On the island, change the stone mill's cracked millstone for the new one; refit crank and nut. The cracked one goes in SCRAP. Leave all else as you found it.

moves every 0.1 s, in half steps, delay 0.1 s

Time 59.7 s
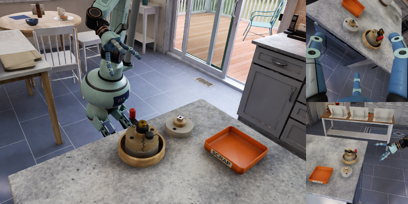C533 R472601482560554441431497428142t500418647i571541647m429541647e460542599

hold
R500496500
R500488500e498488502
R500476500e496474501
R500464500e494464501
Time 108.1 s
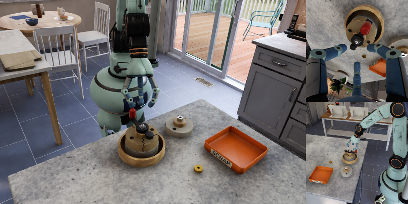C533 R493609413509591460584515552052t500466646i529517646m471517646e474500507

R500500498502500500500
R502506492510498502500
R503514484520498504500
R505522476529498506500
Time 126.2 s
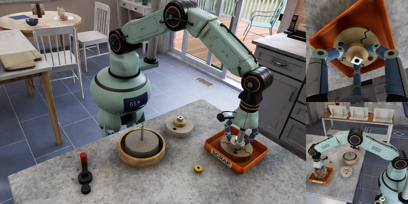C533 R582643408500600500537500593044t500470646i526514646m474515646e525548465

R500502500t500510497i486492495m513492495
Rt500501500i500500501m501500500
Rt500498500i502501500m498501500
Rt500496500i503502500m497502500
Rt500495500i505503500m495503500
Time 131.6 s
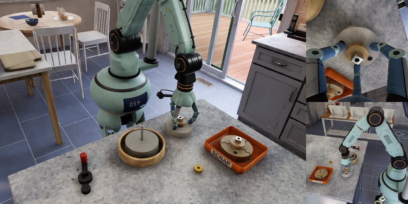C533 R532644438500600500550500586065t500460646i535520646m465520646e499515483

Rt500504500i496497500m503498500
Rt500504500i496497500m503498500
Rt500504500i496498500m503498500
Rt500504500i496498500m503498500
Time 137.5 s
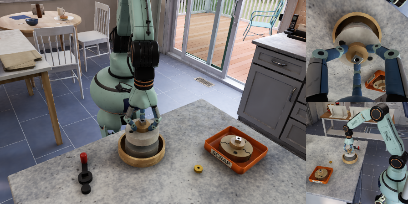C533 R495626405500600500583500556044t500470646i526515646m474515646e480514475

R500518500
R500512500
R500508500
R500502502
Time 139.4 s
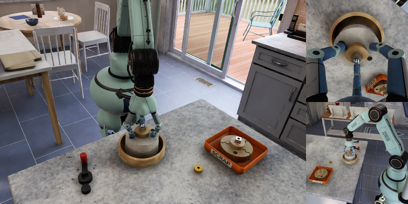C533 R495631405500600500583500556062t500461646i534520647m466520646e481515473

R498456498496504501500t500504500i496497500m504498500
R491438494491506502500
R480428488487510502500t500504500m504498500
R454450475484512501500t500504499i493496498m506496498
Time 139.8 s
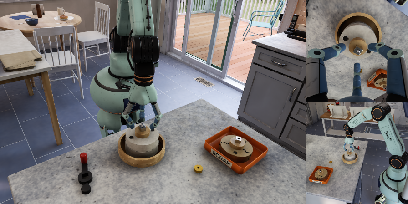C533 R494620404500600496584502554057t500464646i531518647m468518646e479511479

R429480457484512501500t500500501i499500500m501499500
R414498448485512501500t500508498i489494497m510494497
R414506448486510499500t500500501i502501501m498501501
R416510449484510499500m498501501
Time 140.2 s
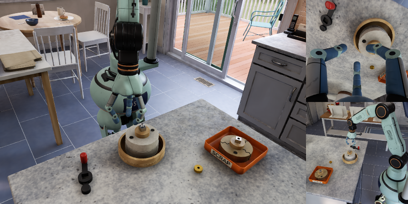C533 R482613397499599486588508546049t500466646i527516646m472516646e474510481

R414512448484510501500t500496501
R416520451484512501500
R421532454482512500500
R441556466480512498500
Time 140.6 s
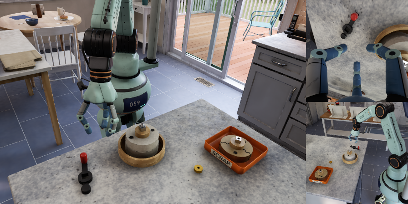C533 R461616384498597474592512536051t500466647i528516647m471517646e468512475

R465576479482512498500
R484576491486510499500
R496562499488508500500
R502534502
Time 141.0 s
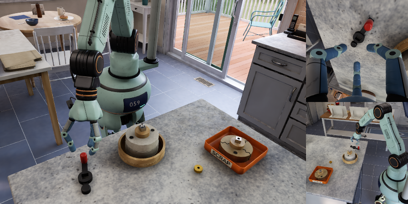C533 R452630378497593463595514527051t500466646i529516647m471517646e464517468

hold
hold
hold
R500508492508500500500
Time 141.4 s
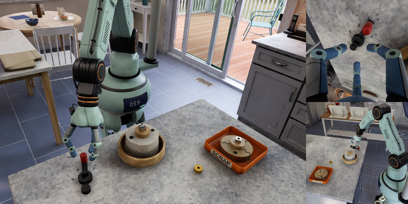C533 R452634378496592460596515525051t500466646i529516647m471517646e464518467

R499516485519500498500
R498522477529500496500
R497524473535498497500
R497526473537498497500
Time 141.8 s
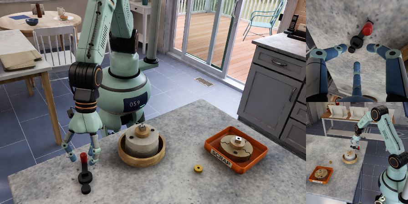C533 R452637376497596472596510527051t500466646i529517647m471517646e463524461

R497526475535500497500
R498526481525500497500
R500528490515500497500
R501530496
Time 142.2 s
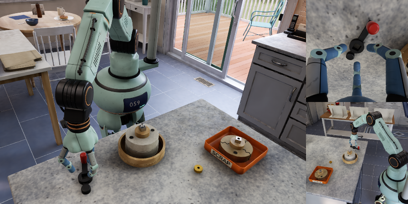C533 R452642371499600495596502529051t500466646i529517647m471517647e461538448

R500532498502500500500
R500530500
R500526500
R500516500
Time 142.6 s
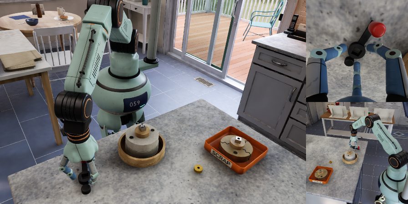C533 R452650371500600500596500529051t500466646i529517647m471517647e461543445

hold
hold
Rt500505500i496498500m504498500
hold
Ri496498500m504498500
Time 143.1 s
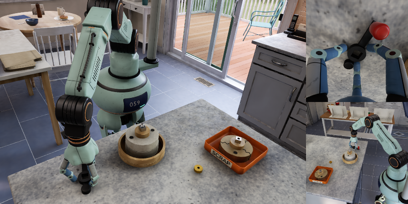C533 R452652371500600500596500529050t500467646i528516647m471516647e461544444

Rt500505500i496497500m504498500
Rt500499500i496497500m504498500
Rt500499500i495497500m504498500
Rt500503499i496498499m503498499
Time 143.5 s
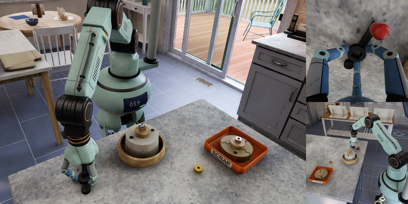C533 R452652371500600500596500529041t500470647i524514647m476514647e461544444

Rt500510497i490494495m509495496
Rt500514495i484491492m515492493
Rt500515495i483490492m517491492
hold
R500496500
R500486500t500513495
R500470500i483490492
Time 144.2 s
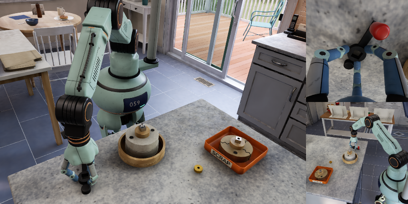C533 R452652371500600500596500529038t500472646i523514646m477514646e461544444

R500448500
R500432502
R500432502
R500442500
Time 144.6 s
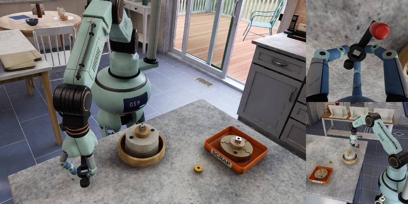C533 R452642371500600500596500529038t500472646i523514647m477514646e461539447

R500466500
hold
hold
hold
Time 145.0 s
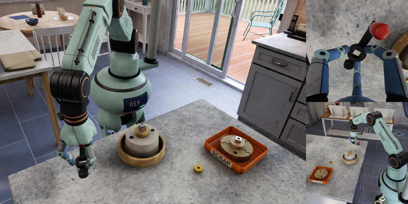C533 R452634371500600500596500529038t500472646i523514647m477514646e461536450

R500472500500498500500
R502444500500494500500
R512424511500492500500
R528420522500490500500
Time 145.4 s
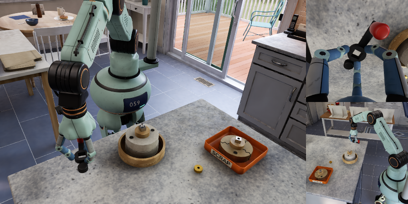C533 R452629371500600500595500531038t500472646i523514647m477513646e462534451

R551436539500488500500
R571458555502488500500
R581476563502488500500
R583486563502490500500
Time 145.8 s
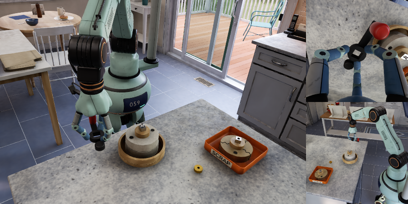C533 R462615379500600500592500538038t500472646i523514647m477513646e467523461

R581490563502490498500
R581492563500490498500
R581492563500490500500
R580492561502490500500
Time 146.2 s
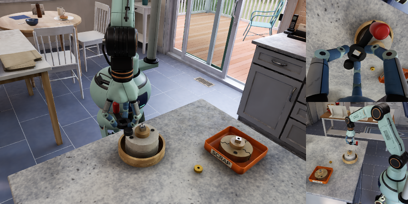C533 R482613395500600499589501546038t500472646i523514647m477513646e474515472

R562502547502494498500
R541514531502496498500
R521526516
R509532508
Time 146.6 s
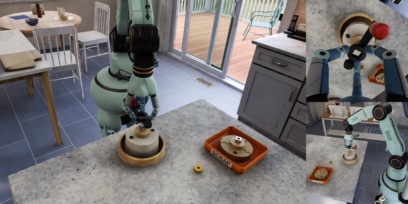C533 R494615404500600500586500551038t500472646i523514647m477513646e479511479

R504532503i483491492m516492493
R500528500
R500516500
hold
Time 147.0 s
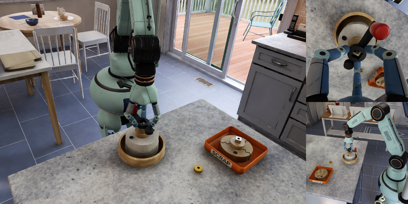C533 R495621404500600500586500551038t500472646i523514647m477514646e480513476

hold
R498500502500496500500
R498504502
R500506500500498500500
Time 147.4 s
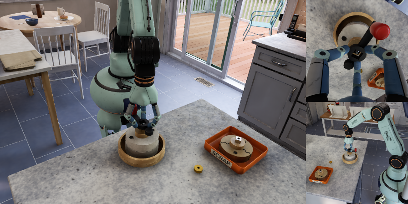C533 R495623405500600500585500552038t500472646i523514647m478514646e480513476

R500506500
R500506500
R500506500
hold
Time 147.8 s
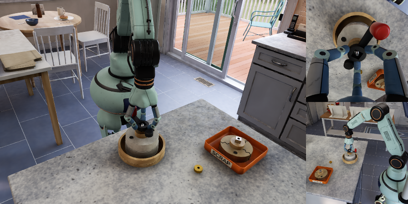C533 R495624405500600500585500552038t500473646i523514647m478514646e480513475

hold
hold
R500504500
R500508500
R500510500
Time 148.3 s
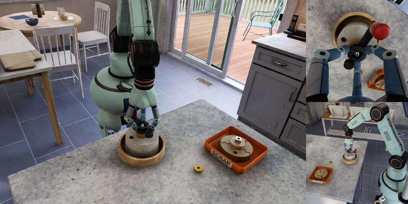C533 R495625405500600500585500552038t500473646i523514647m478514646e480514475

R500508500t500513495m517493493
R500504500
hold
hold
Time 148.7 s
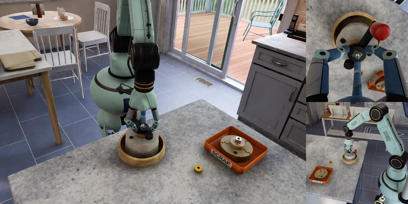C533 R495627404500600500585500552039t500473646i523515647m478514646e481514474

R500502500t500507498i492495497m509496497
Rt500499500i499500500m501500500
Rt500498500i502501500m498501500
Rt500496500i503502500m497502500
Ri503502500m497502500
hold
Ri502501500m498501500
Rm498500500
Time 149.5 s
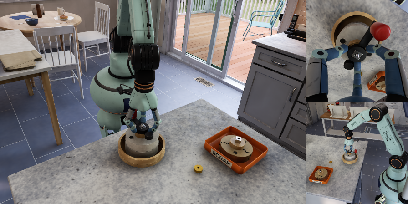C533 R495627405500600500585500552047t500468646i527517647m474517647e481514474

Rt500499500i501500500
hold
Ri501499500m499500500
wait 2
R500486500
R500472500
R500464502498496500500
